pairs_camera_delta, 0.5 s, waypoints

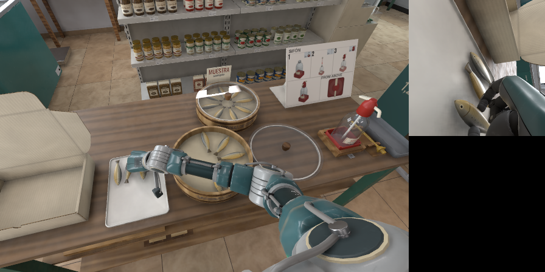R -243 122 793, -5 16 99, -100 4 -6, 13, tips 17 27 107, 18 65 107, 6 45 63, -10 42 57, -22 41 51. Base. Camera 1498, 0 -65 -76

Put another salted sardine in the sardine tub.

position x=+12 y=-58 z=-70 rotation rx=+3.8 ry=+5.1 rz=+5.0 grip=-13 thumb thumb_x=+0 thumb_y=+3 thumb_z=-1 index index_x=+0 index_y=-3 index_z=+0 middle middle_x=+0 middle_y=+0 middle_z=+3 ring ring_x=+0 ring_y=+0 ring_z=+2 little little_x=+1 little_y=-1 little_z=+2 | base forward=+0 left=+0 turn_left=+0.0
